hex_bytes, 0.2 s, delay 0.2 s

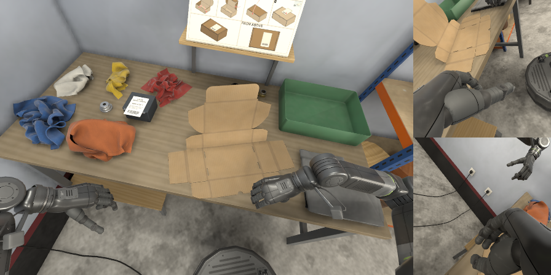R 223 622 163, -16 99 -3, -96 -17 -23, 16, tips 15 31 124, 21 62 125, 4 62 125, -12 63 122, -28 65 110. L -282 604 116, 13 97 -21, -85 0 -52, 10, tips 73 -53 108, 19 -96 123, 5 -61 99, -12 -61 98, -28 -61 88. Base. Camera 734, 5 83 55, 100 -6 0

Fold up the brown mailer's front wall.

800800800800800800D4D8008008008008008008008008008008008008008008008008008008008008004057EA81080880080080080280C7E98097EF7EC80280280D800800800
